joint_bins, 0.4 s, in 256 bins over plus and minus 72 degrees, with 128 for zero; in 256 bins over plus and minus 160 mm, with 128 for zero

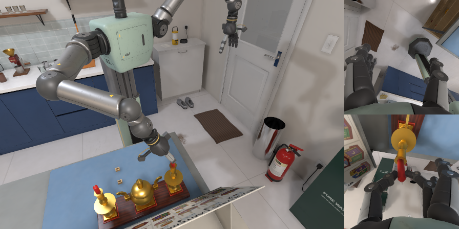R joints 86 50 -97 83 -57 10 -44, 642 -257 276, 21 36 -91, -96 24 -13, 12, tips 0 -16 144, 23 78 145, 0 14 146, -23 77 145. L joints -12 137 6 104 -66 41 -150, 455 471 517, 0 0 -100, 0 -100 0, 126, tips 0 76 145, 23 -74 147, 0 -74 147, -23 -74 147. Torso joints 917. Base. Camera 989 -592 906, -55 55 -63, 73 68 -3

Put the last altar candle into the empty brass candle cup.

130 117 124 108 118 143 119 1 128 128 128 128 128 128 128 128 128 128 128 128 128 128 128 128 128 128 128 255 128 128 128 128 128 128 128 128 128 128 128 128 128 128 128 128
